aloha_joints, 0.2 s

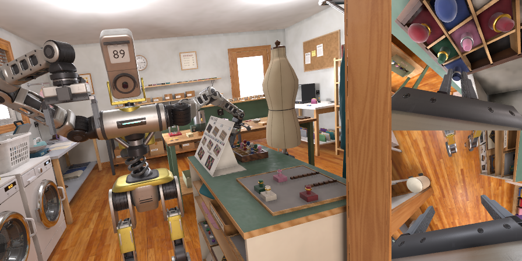R joints 138 35 -105 97 -50 100 -120, 378 -142 385, 0 0 -100, 0 100 0, 110. L joints 70 140 -143 54 -48 65 -59, -325 595 67, -24 -24 -94, 71 -70 0, 21. Torso joints 475. Base. Camera 1098 59 447, -96 20 -17, 23 97 -12
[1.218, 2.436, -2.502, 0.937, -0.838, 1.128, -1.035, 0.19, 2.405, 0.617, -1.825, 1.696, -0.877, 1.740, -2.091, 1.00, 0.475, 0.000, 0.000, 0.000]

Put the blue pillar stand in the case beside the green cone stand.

[1.234, 2.433, -2.511, 0.930, -0.842, 1.123, -1.033, 0.00, 2.405, 0.617, -1.825, 1.696, -0.877, 1.740, -2.091, 1.00, 0.475, 0.000, 0.000, 0.000]
